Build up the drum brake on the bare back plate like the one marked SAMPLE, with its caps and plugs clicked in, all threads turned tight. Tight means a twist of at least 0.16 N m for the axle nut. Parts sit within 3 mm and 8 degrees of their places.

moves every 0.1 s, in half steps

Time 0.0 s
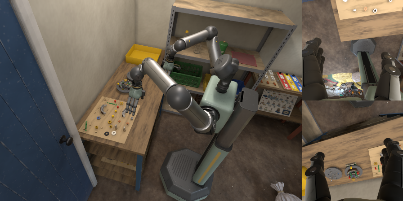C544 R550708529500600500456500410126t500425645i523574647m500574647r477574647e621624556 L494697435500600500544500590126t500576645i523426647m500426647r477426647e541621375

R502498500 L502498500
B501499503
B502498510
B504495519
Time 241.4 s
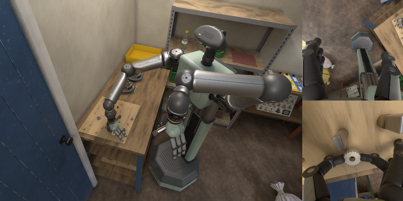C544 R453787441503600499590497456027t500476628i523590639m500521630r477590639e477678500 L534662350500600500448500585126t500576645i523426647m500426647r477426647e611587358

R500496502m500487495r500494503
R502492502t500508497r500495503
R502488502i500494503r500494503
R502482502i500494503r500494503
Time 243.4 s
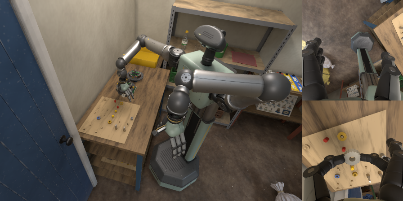C544 R464756516502600499590497456026t500476629i523578645m500520631r477578645e498657574 L534662351500600500448500585126t500576645i523426647m500426647r477426647e610587358

R523498625502500502500
R521498625
R521498625
R521498623
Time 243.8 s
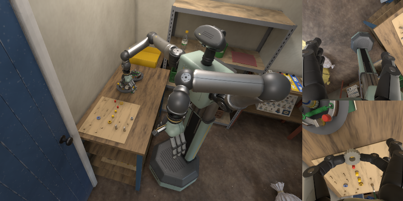C544 R468756548502600500590498456026t500476629i523578645m500520631r477578645e517656589 L534662351500600500448500585126t500576645i523426647m500426647r477426647e610587358

R523498623e575498535
R523498623e570500529
R523498623e566500521
R521498623e553494516
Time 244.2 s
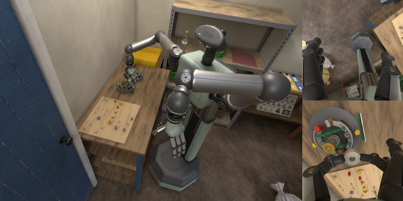C544 R472755572502600500590498456026t500476629i523578645m500520631r477578645e534656596 L534662351500600500448500585126t500576645i523426647m500426647r477426647e610587358

R521498623e541484511
R521498623
R521498623
R523498623
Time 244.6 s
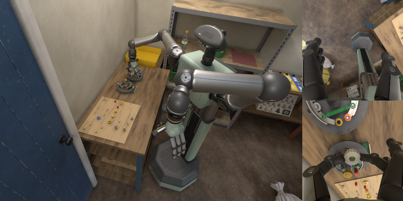C544 R477755604503600500590498456026t500476629i523578645m500520631r477578645e541652598 L534662351500600500448500585126t500576645i523426647m500426647r477426647e610587358

R522500617502500502500
R520502607e494500498
R516508587e484506495
R513512565e482510495
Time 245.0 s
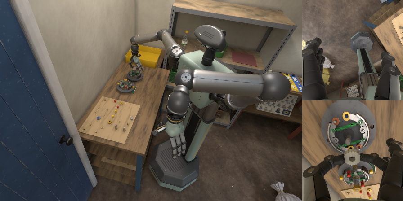C544 R481756625503600501590498456026t500476629i523578645m500520631r477578645e541652598 L534662351500600499448500585126t500576645i523426647m500426647r477426647e610587358

R509512541e484506495
R506508522
R505504508
hold
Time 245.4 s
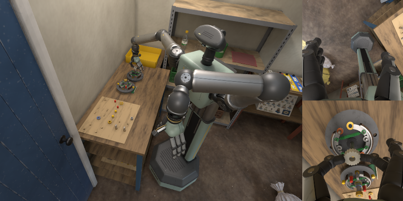C544 R482758630503600501590498456026t500476629i523578645m500520631r477578645e538652597 L534662351500600500448501585126t500576645i523426647m500426647r477426647e610587357

hold
hold
hold
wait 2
R504498496
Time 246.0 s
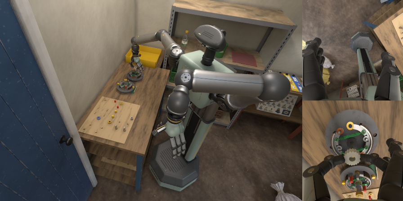C544 R482759630502600501590498456026t500476629i523578645m500520631r477578645e538652597 L534662351500600499448501585126t500576645i523426647m500426647r477426647e610587358

hold
hold
hold
R502500500
R500502500498500500500
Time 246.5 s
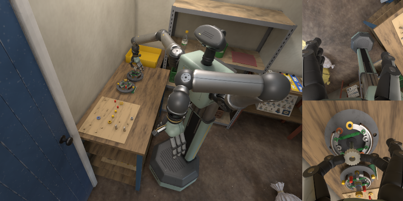C544 R482759630502600501590498456026t500476629i523578645m500520631r477578645e538652597 L534662351500600499448500585126t500576645i523426647m500426647r477426647e610587358

R500504500
R502504500
R502506498
R502506498
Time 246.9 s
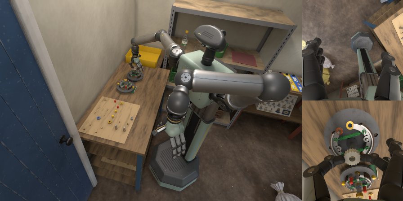C544 R481761630503600500590498456026t500476629i523578645m500520631r477578645e537653597 L534662351500600499448501585126t500576645i523426647m500426647r477426647e610587358

hold
R504500500
R504500500
hold
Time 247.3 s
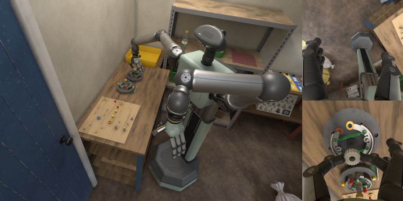C544 R481761630502600500590498456026t500476629i523578645m500520631r477578645e537653597 L534662351500600499448501585126t500576645i523426647m500426647r477426647e610587358

hold
R502502498
R502508498
R502516500
R502526500
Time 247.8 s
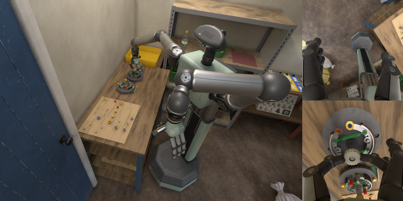C544 R481764629502600500590498456026t500476629i523578645m500520631r477578645e536654597 L534662351500600499448500585126t500576645i523426647m500426647r477426647e610587358

R504536500
R502542500
R502538498500500500500
R502530498
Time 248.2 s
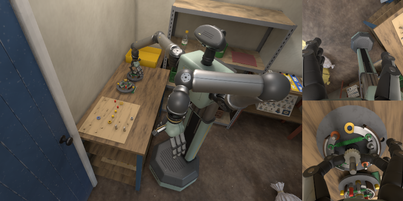C544 R481772630503600500590498456026t500476629i523578645m500520631r477578645e531657595 L534662351500600499448500585126t500576645i523426647m500426647r477426647e610587358

R504518500500500500500
R504510500
R504506500
Rt500506498m500490496
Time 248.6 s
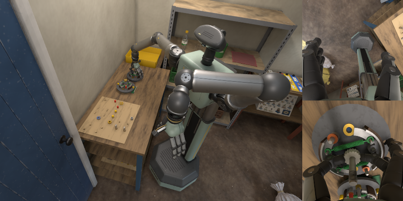C544 R481776630503600500590497456026t500476629i523578645m500520631r477578645e529658595 L534662351500600499448500585126t500576645i523426647m500426647r477426647e610587358

R502500498t500502499m500496499
Rt500499500m500500501
Rm500501500
Rt500499500
R502498500t500499500m500501499
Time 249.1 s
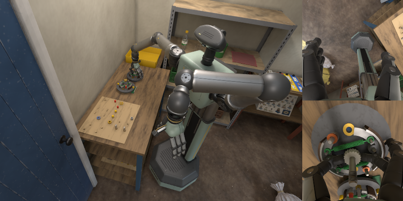C544 R481776630503600500590498456029t500475629i523578645m500522631r477578645e529658595 L534662351500600499448500585126t500576645i523426647m500426647r477426647e610587358

Rt500497500m500503500
Rt500494500i500508496m500506499r500508496
Rt500495500i500514493m500505500r500514493
Rt500498501i500514492m500503500r500514492
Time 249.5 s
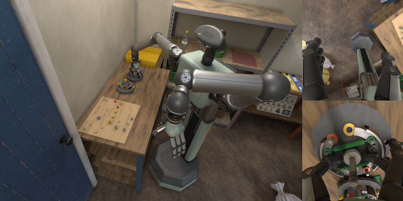C544 R481776630503600500590498456037t500471628i523584642m500527630r477584642e529658595 L534662351500600499448501585126t500576645i523426647m500426647r477426647e610587358

Ri500516490r500513491
Ri500512491r500511491
Ri500509493r500510493
hold
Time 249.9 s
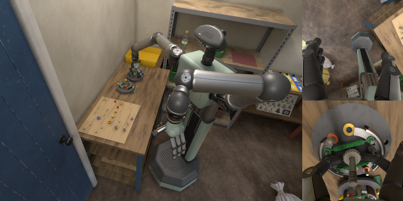C544 R481776630503600500590498456038t500471629i523599632m500527631r477599632e529658595 L534662351500600499448500585126t500576645i523426647m500426647r477426647e610587358

Ri500504496
Rr500501499
hold
Ri500503498
hold
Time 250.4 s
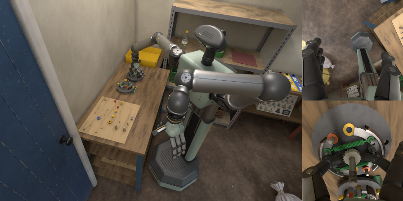C544 R481776630503600500590498456038t500471629i523600632m500527631r477602629e529658595 L534662351500600499448500585126t500576645i523426647m500426647r477426647e610587358

Ri500504496
Ri500502498
Rt500499500
hold
hold
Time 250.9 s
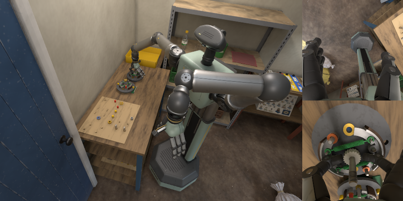C544 R481776630503600500590498456038t500471629i523603629m500527631r477602629e529658595 L534662351500600499448500585126t500576645i523426647m500426647r477426647e610587358

hold
hold
hold
hold
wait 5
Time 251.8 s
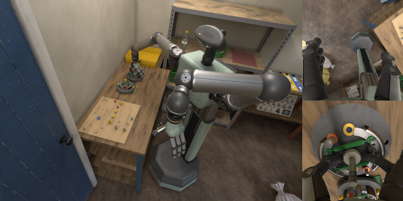C544 R481776630503600500590498456038t500471629i523603629m500527631r477602629e529658595 L534662351500600499448500585126t500576645i523426647m500426647r477426647e610587358

hold
hold
Rt500499499
hold
hold
Rt500499500
hold
hold
Rt500499501
hold
hold
Rt500498501
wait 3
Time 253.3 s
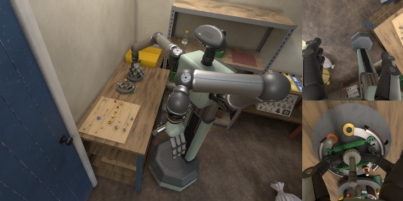C544 R481776630503600500590498456038t500471629i523603629m500527631r477602629e529658595 L534662351500600499448500585126t500576645i523426647m500426647r477426647e610587358

hold
Rt500499501
hold
hold
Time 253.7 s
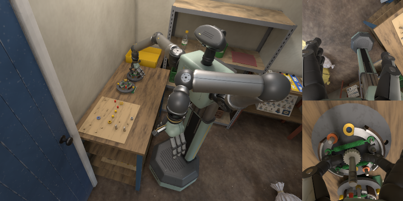C544 R481776630503600500590498456038t500471629i523603629m500527631r477602629e529658595 L534662351500600499448500585126t500576645i523426647m500426647r477426647e610587358

hold
hold
hold
hold
Rt500499500
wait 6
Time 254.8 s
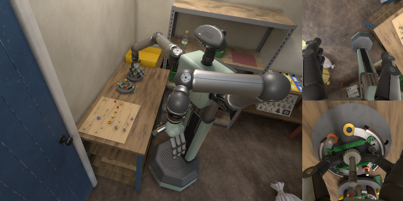C544 R481776630503600500590498456038t500471629i523603629m500527631r477602629e529658595 L534662351500600499448500585126t500576645i523426647m500426647r477426647e610587358

hold
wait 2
Rt500498500
hold
hold
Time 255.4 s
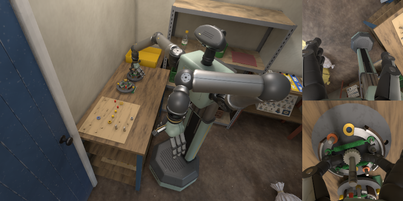C544 R481776630503600500590498456038t500471629i523603629m500527631r477602629e529658595 L534662351500600499448500585126t500576645i523426647m500426647r477426647e610587358

hold
Rt500499500
hold
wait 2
Rt500499500
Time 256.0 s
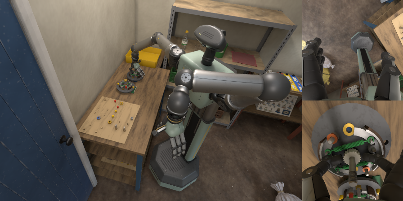C544 R481776630503600500590498456038t500471629i523603629m500527631r477602629e529658595 L534662351500600499448500585126t500576645i523426647m500426647r477426647e610587358

hold
hold
hold
R502492500
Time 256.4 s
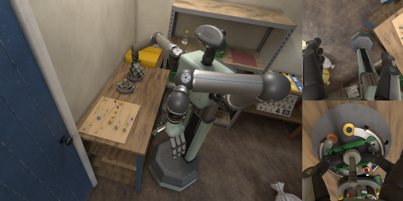C544 R481776630503600500590498456038t500471629i523603629m500527631r477602629e529658595 L534662351500600499448500585126t500576645i523426647m500426647r477426647e610587358

R502484500t500497500m500502500
R502468498t500495500m500503500e515498507
R504452494t500497500
R501436484498502500500
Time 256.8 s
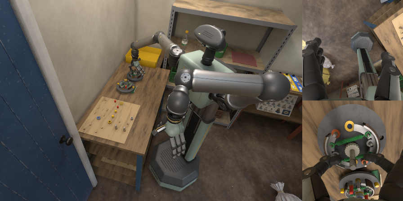C544 R481768629503600500589498455044t500468629i523603629m500530631r477602629e533656596 L534662351500600499448501585126t500576645i523426647m500426647r477426647e610587357

R498428470
R492434448500502500500
R487446427500504500500
R481464407500504498500
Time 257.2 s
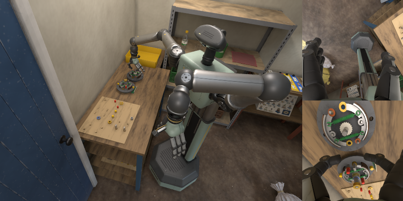C544 R479756618502600500589498453045t500468629i523603629m500530631r477602629e540652598 L534662351500600499448501585126t500576645i523426647m500426647r477426647e610587357

R476480395500506500500
R476492387500508500500
R478496385500508500500
R476498383500508500500
